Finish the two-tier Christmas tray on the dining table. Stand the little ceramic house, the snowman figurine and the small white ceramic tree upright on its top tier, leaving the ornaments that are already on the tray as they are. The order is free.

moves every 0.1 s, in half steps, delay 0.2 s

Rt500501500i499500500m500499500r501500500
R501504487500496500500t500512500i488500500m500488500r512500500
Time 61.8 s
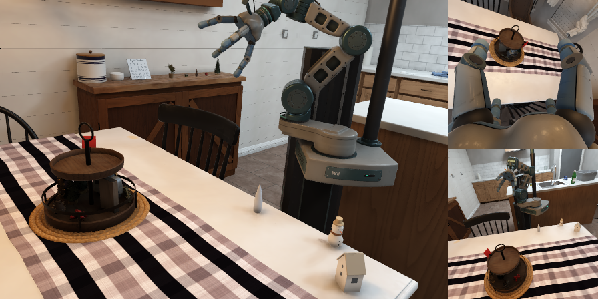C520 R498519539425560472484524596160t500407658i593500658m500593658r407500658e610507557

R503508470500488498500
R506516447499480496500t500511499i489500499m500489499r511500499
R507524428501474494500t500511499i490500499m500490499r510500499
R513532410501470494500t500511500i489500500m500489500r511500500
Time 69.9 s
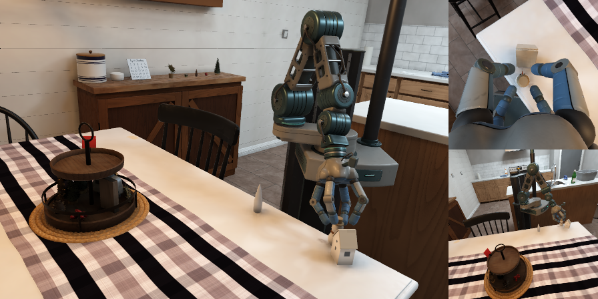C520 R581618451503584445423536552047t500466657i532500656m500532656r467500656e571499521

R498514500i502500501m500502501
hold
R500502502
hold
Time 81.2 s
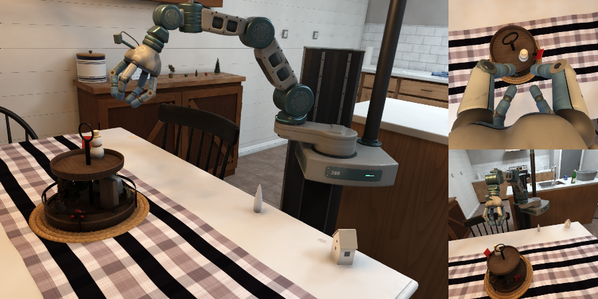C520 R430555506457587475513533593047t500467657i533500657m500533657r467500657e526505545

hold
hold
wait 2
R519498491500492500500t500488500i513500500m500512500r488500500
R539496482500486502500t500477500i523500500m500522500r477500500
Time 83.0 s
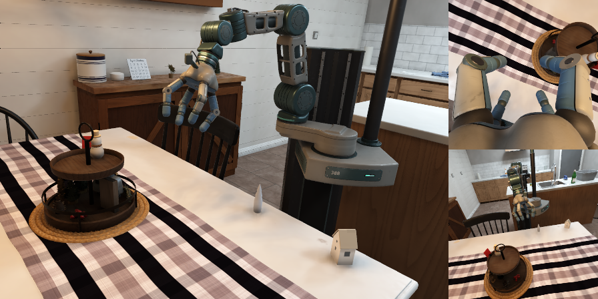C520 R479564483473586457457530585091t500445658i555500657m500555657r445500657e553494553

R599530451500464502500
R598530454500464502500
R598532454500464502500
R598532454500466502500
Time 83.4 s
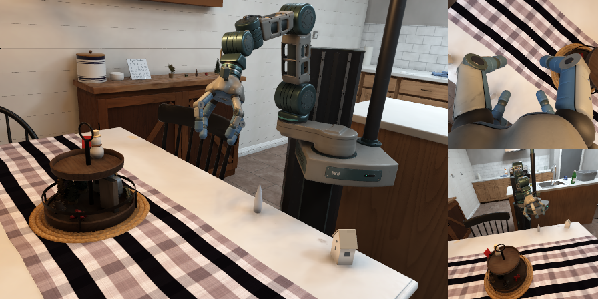C520 R500570473483586452436528572091t500445658i555500657m500555657r445500657e559493554

R598532454500466502500
R598532454500466502500
R598532454500464502500
R598534454500464502500
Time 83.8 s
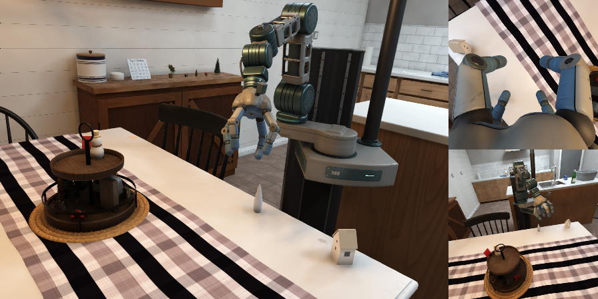C520 R521577464494586449420526554091t500445658i555500657m500555657r445500657e560493552

R598534454499466502500
R598534454498466500500
R598536454498466500500
R596538454499466502500
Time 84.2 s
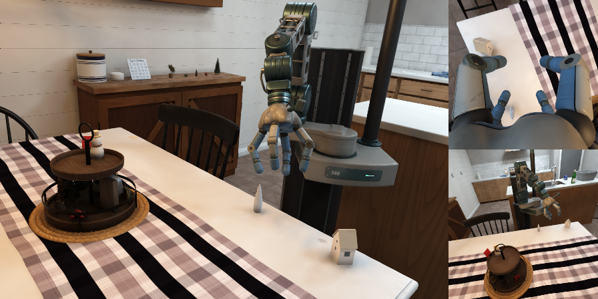C520 R542584454505586449408524532091t500445658i555500657m500555657r445500657e559493546

R596538454499466502500e502516440
R594540455499466502500e505520435
R584538463499470502500e505514437
R570534465498476500500e505510443
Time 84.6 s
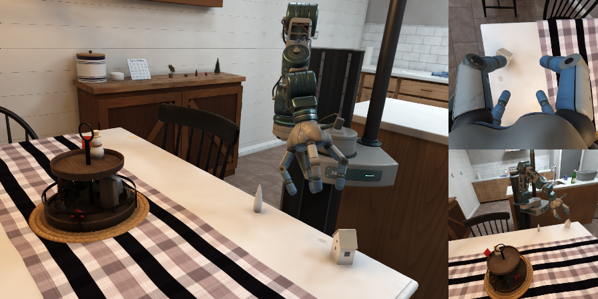C520 R563592444516586451403523508091t500445658i555500657m500555657r445500657e559494534

R549530474498482500500
R536522485498488500500
R520516491498494500500
R509512496
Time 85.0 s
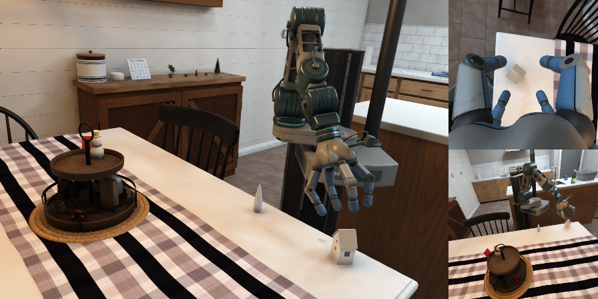C520 R578599437524586454403522490091t500445658i555500657m500555657r445500657e560497522

R502506500500498498500
hold
R498502500500500500500
hold
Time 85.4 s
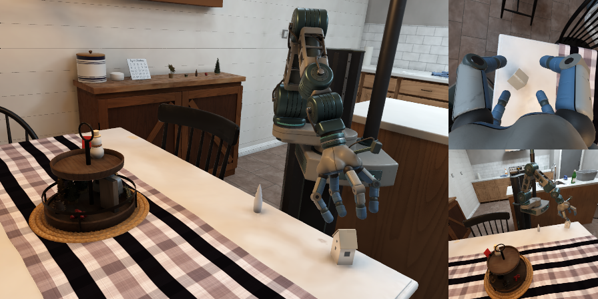C520 R581602436525585455403522486091t500445658i555500657m500555657r445500657e560498518

R500500500
hold
hold
R500516500t500505500i495500500m500495500r505500500
R498534500500502500500
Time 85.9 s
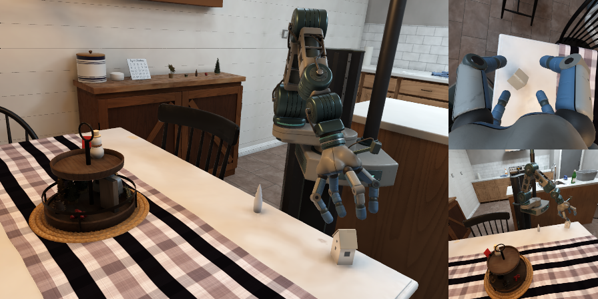C520 R581602436525585455403522486091t500445658i555500657m500555657r445500657e560498518

R498558500t500505500i495500500m500495500r505500500
R499570502500502500500i495500500m500495500r505500500
R499566502i499500500m500499500r501500500
R499552502
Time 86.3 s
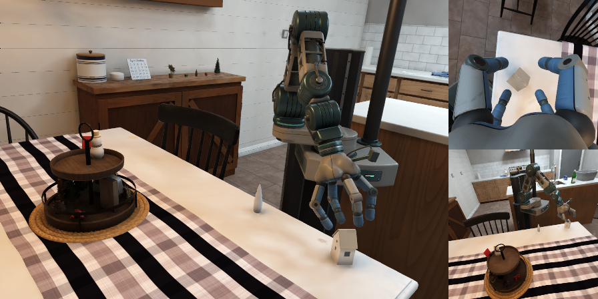C520 R580609436525585454403522487083t500449658i551500657m500551657r449500657e560500514

R498536500
R500524500e501516487
R500514500
R500506502
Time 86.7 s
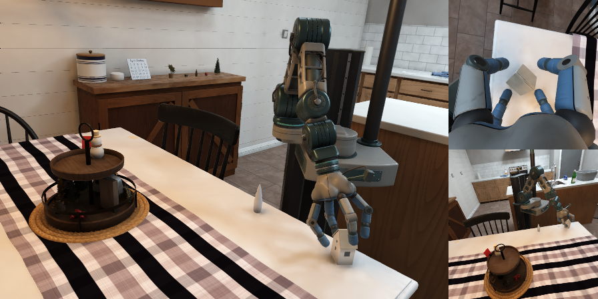C520 R580620436525585454403522488080t500450658i550500657m500550657r450500657e560505506

hold
hold
hold
Rt500505500i495500500m500495500r505500500
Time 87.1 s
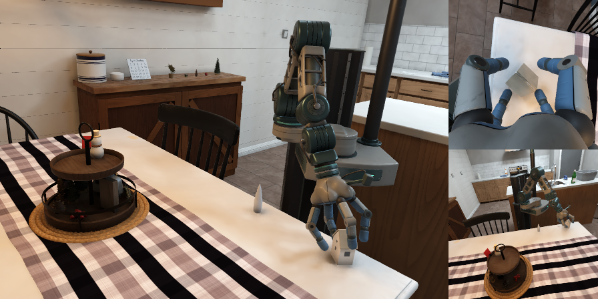C520 R580622436525585454403522488080t500450658i550500657m500550657r450500657e560507505

hold
Rt500505500i495500500m500495500r505500500
Rt500505500i495500500m500495500r505500500
Rt500505500i495500500m500495500r505500500
